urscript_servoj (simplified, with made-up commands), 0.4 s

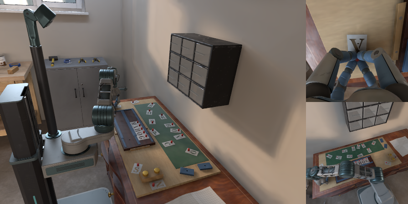R joints -6 -66 47 64 -1 69 -143, 378 488 34, 0 0 -100, -82 -58 1, 7, tips 0 -12 157, 13 0 157, 0 14 157, -13 0 157. Torso joints 510. Base. Camera 91 -989 775, 36 83 -43, 93 -37 4
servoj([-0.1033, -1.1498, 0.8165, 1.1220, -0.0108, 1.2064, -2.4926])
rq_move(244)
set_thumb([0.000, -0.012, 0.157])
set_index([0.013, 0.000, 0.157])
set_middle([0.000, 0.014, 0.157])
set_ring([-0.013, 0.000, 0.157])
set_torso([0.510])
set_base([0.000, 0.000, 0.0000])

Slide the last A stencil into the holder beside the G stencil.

servoj([-0.0927, -1.1525, 0.7526, 1.1331, -0.0134, 1.2593, -2.4802])
rq_move(255)
set_thumb([0.000, -0.005, 0.153])
set_index([0.002, 0.000, 0.151])
set_middle([0.000, 0.003, 0.151])
set_ring([-0.002, 0.000, 0.151])
